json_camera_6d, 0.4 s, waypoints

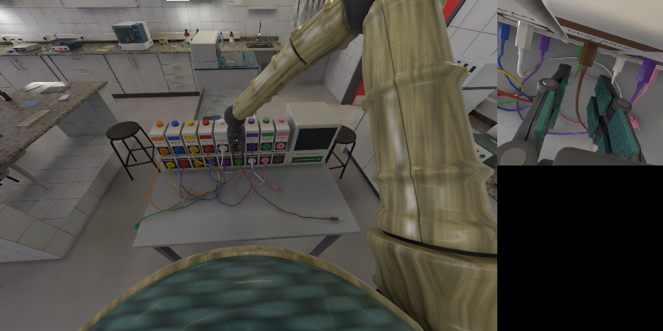R -57 -78 851, -2 49 87, 100 -4 4, 32. Camera 777, 0 -67 -74
{"arm": {"position": [-0.057, -0.078, 0.851], "rotation": [-0.051, -0.868, 0.493, 0.999, -0.035, 0.040], "gripper": 0.032}}

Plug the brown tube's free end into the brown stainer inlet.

{"arm": {"position": [-0.010, -0.036, 0.791], "rotation": [0.188, -0.840, 0.510, 0.982, 0.144, -0.124], "gripper": 0.051}}
